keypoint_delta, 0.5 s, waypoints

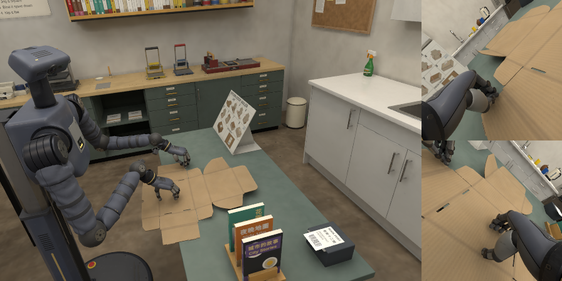R -261 846 1037, 0 100 1, 96 -1 29, 53, tips 15 13 124, 21 80 125, 4 82 126, -12 81 122, -27 83 109. L -200 850 1306, 25 97 -2, -96 25 10, 0, tips 13 -47 120, 23 -50 125, 4 -51 126, -13 -51 122, -27 -52 109. Base. Camera 1664, -3 47 88, 100 6 0

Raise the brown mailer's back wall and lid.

R501504500494499498502501500t500501500i500500500m500501501r500500500l500501500 L521455518497498477497498479t503490497i497509496m501506497r500500500l500500500 B500500500
